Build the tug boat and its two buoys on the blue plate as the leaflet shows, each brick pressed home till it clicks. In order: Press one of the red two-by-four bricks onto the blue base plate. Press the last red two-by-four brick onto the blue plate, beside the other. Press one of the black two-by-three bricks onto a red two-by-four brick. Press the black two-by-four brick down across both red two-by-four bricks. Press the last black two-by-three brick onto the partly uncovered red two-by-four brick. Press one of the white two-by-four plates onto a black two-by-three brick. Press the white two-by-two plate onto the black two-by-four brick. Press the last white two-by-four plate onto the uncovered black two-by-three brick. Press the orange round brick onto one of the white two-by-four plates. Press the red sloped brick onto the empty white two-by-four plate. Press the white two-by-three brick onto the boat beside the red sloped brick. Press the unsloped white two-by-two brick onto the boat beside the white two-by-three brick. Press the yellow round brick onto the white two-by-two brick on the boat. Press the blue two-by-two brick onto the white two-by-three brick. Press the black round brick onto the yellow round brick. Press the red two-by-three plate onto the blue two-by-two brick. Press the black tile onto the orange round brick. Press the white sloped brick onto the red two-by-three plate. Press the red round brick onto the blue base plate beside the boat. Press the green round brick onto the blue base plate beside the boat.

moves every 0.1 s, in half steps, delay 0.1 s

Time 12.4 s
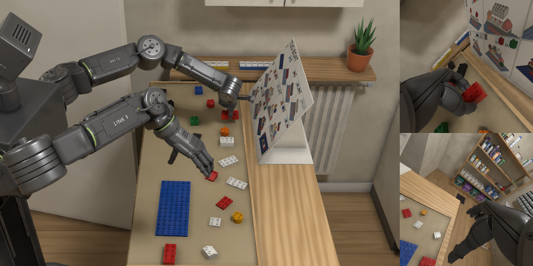C540 R497713472500600500597500476081t513490603i518589604m503590605r489590602l476588586e424665419 L531780614500600500494500400027t513481604i520442605m506442605r492466553l483467547e460707597

L485484379500548500500
L482492377500550500500r500500498l500500498
L474496376498550501500e497480499
L468496377498550501500r500500498l500499498e500480496
L460498379498550501500e500482496
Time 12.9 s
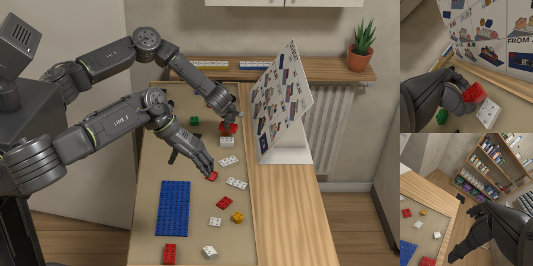C540 R497713472500600500597500476081t513490603i518589604m503590605r489590602l476588586e424665419 L528777591500600501462501408027t513481604i520442605m506442605r492467550l482467545e457702600

L455498382498548501500e502488495
L449498384498548501500r500499499l500499499e502488495
L446498386498550501500e504488491
L441498386498550501500e507490487
L438498388498550501500e510492484
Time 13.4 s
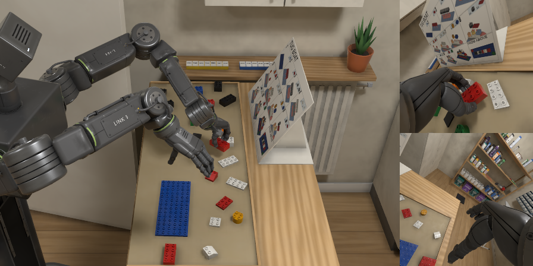C540 R497713472500600500597500476081t513490603i518589604m503590605r489590602l476588586e424665420 L519777567500600501433501426027t513481604i520442605m506442605r492466548l482465543e457698599

L434498390498550501500t502486497r500499499e510490484
L432498391498550501500e513490477
L430498394498550501500e516492474
L428498395498550501500e518490468
L425498397498550501500
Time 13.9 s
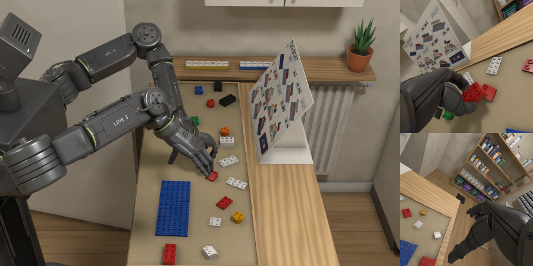C540 R497713472500600500597500476081t513490603i518589604m503590605r489590602l476588586e424665420 L506777546500600500412501453027t513481604i520442605m506442605r492465547l482465543e459696596

L425500397500550500500
L423500398500550500500
L422502401500548500500e528494445
L428508409499544503500
L436518420499540503500
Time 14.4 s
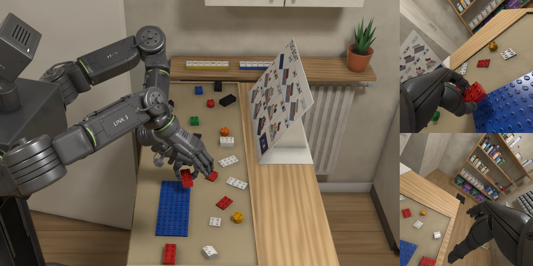C540 R497713472500600500597500476081t513490603i518589604m503590605r489590602l476588586e424665420 L492777526501600501401501485027t513481604i520442605m506442605r492465547l482465543e463695588

L454528445499530503500
L472534467
L486528487
hold
hold
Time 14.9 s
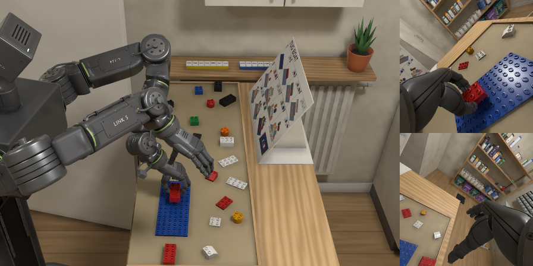C540 R497713472500600500597500476081t513490603i518589604m503590605r489590602l476588586e424665420 L485783517500600500400500502027t514482604i520442605m506442605r492465547l482465543e467697581

hold
hold
Lt500486497m499507498r499499499
hold
L498500501
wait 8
L497504499499504498500
L496508497
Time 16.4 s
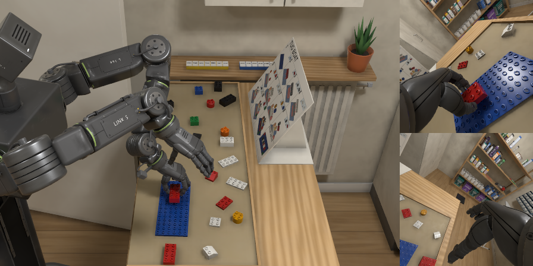C540 R497713472500600500597500476081t513490603i518589604m503590605r489590602l476588586e424665420 L485783517500600500400500502027t513482604i519442605m505442605r491464547l482465543e467698581

L496512497500504500500
L496512497
L497510499
L497508499
L497508499
